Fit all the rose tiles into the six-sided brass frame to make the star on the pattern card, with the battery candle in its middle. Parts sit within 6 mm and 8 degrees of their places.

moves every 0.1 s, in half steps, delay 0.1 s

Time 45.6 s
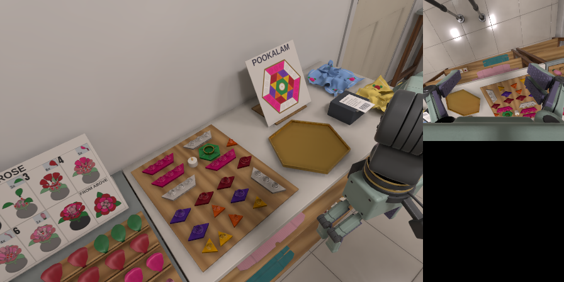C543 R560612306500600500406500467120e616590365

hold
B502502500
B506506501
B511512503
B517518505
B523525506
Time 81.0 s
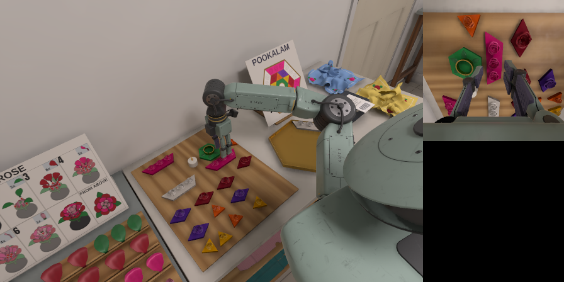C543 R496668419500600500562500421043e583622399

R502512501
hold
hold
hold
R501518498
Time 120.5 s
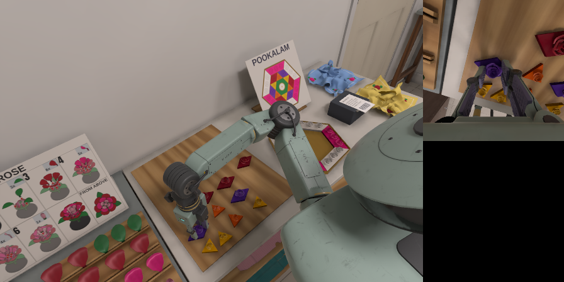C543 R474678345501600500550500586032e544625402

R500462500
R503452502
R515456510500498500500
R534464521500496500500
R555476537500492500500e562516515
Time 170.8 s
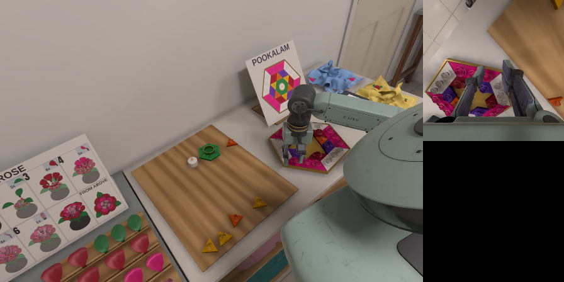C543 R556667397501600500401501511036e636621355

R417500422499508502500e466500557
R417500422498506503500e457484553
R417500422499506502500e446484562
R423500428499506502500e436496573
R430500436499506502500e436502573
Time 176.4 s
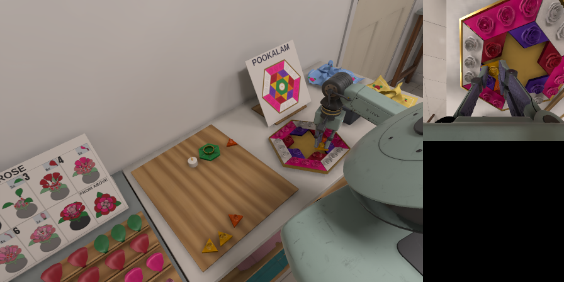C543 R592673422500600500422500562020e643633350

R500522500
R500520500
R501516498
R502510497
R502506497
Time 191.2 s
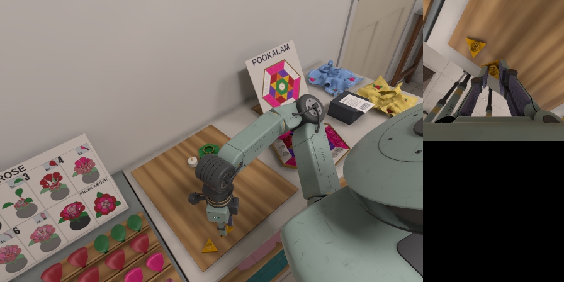C543 R496668342500600500524500597021e563621402

R562494576501526498500
R564498580501524498500
R569500583501524498500e626514467
R571500584501524498500e626504453
R569500583501526498500e621492439
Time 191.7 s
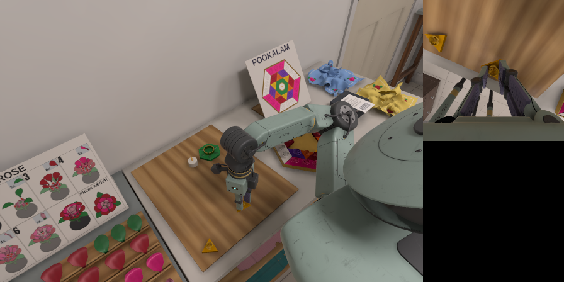C543 R510666359499600500542501591021e590629400

R568500582501526498500e603498442
R568500585501526498500e594490433
R568500585501526498500e580498439
R568500582501524498500e566492438
R568500582501524498500e556486439
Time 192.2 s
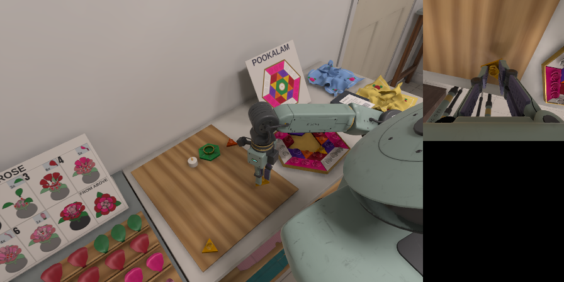C543 R530666383500600499564501577021e617628384

R568500585503526499500e548496448
R568500585502526501500e536512464
R568502585500524500500
R568500585501524498500e520492470
R566500584501526498500e514472466
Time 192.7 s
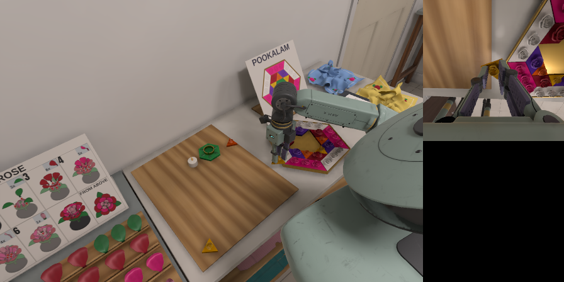C543 R548666404499600499579501561021e629629372

R566500581503526499500
R564504580503526499500
R555508571503524499500
R541516554501518498500
R527522535501512498500
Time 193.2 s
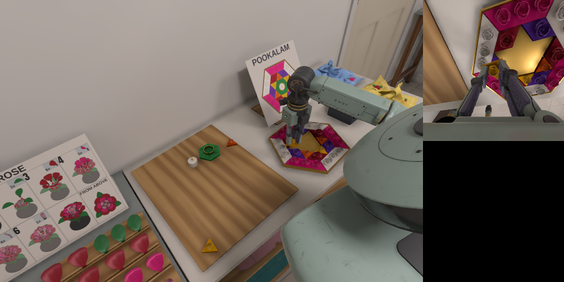C543 R563666423499600499590501543021e631627368

R511528520
R503528507
R499522502
R500512500
hold
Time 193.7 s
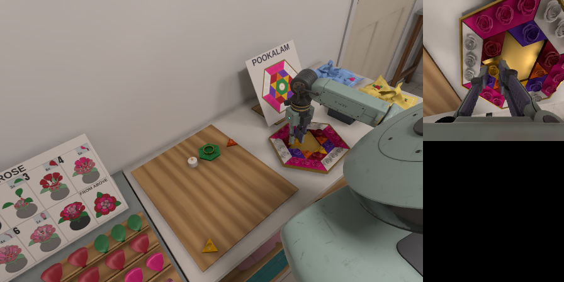C543 R568673430500600500593500536021e632630368

R498502499
hold
hold
R500510500500502500500
R500518500
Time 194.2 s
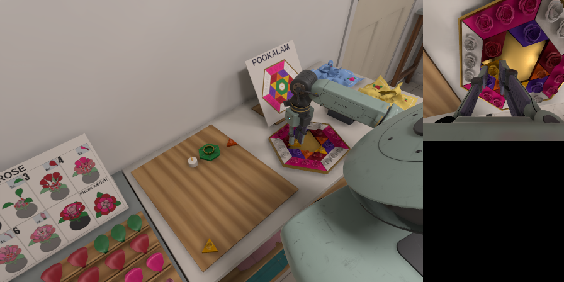C543 R568673430500600500593500536021e632630368

R500522500
R500518500
R497514501
R496510499
R496506499
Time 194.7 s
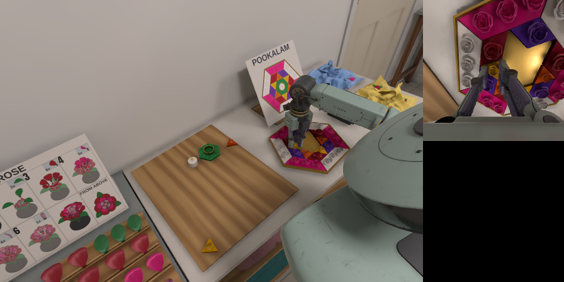C543 R568678430500600500594500535021e633632369

R498504499500500500510
R500502500500500500509
hold
hold
hold
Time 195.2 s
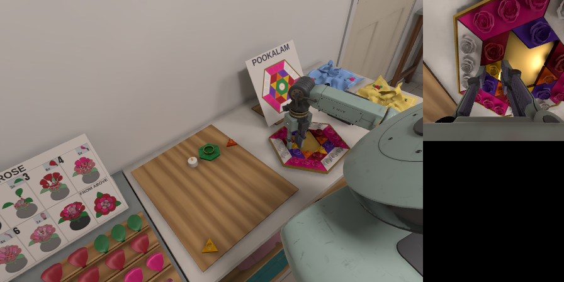C543 R567679429500600500594500535030e633632369

hold
R500478500
R498456496
R487446484
R474454470500498500506
R456468451500494500500
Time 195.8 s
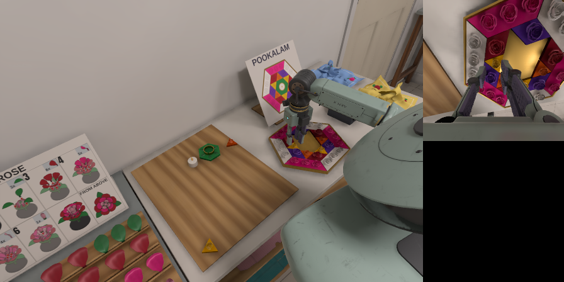C543 R566671427500600500593500535030e632629368

R441482433500492500500
R430492418500492500500
R426498413499494502500
R421500410499494502500
R419500409497492501500
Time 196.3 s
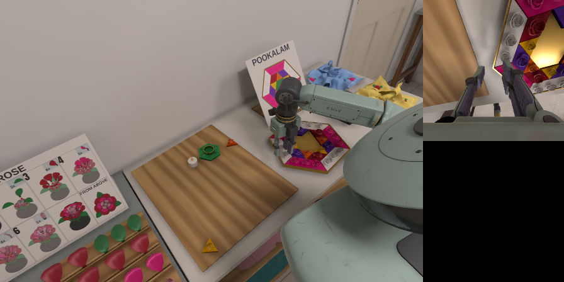C543 R549667408500600501591500541036e629623368

R423500411497492501500e466480528
R421502410499494502500e460502548
R419500409499494502500e449504557
R419500409499492502500e435508567
R419500409499492502500e423496564
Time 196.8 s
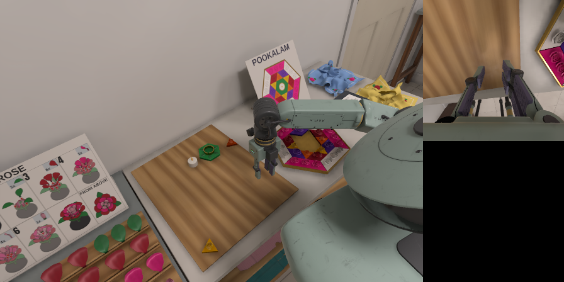C543 R529667385500600501588499547036e620619377

R421502410497494501500e412498566
R421500410497494501500e395502569
R421500410499492502500e383504566
R423500411499492502500e373504556
R420500407499492502500e358506549
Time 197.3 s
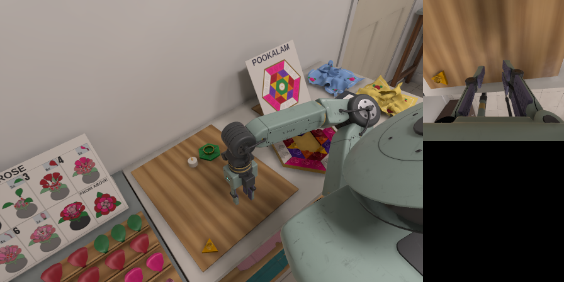C543 R509667362500600501585499552036e595618393

R421502410497494501500e354504534
R421500410499494502500e347508522
R428500417499492502500e361504505
R436500427499492502500e375512500
R449500444e402510494
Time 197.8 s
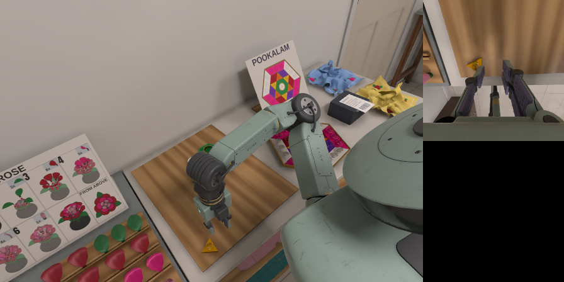C543 R490667339501600501582499558036e558619401

R465502462499498502500
R484514482499498502500
R493522493
R500522500
R500512500
